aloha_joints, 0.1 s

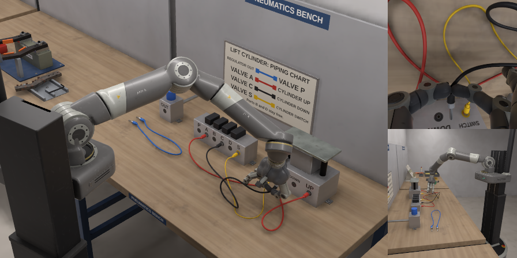R joints 23 75 -47 72 -85 -75 35, 561 -459 68, 23 15 -96, 18 96 19, 0, tips 0 -14 158, 30 94 176, 0 8 160, -30 94 176. Torso joints 876. Base. Camera -958 -1121 1401, 70 46 -54, 55 -84 0
[0.396, 1.314, -0.814, 1.260, -1.483, -1.307, 0.618, 0.00, 0.000, -0.014, 0.158, 0.030, 0.094, 0.176, 0.000, 0.008, 0.160, -0.030, 0.094, 0.176, 0.876, 0.000, 0.000, 0.000]

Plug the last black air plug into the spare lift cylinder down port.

[0.432, 1.374, -0.806, 1.144, -1.485, -1.288, 0.748, 0.00, 0.000, 0.000, 0.149, 0.030, 0.094, 0.176, 0.000, -0.014, 0.145, -0.030, 0.094, 0.176, 0.876, 0.000, 0.000, 0.000]
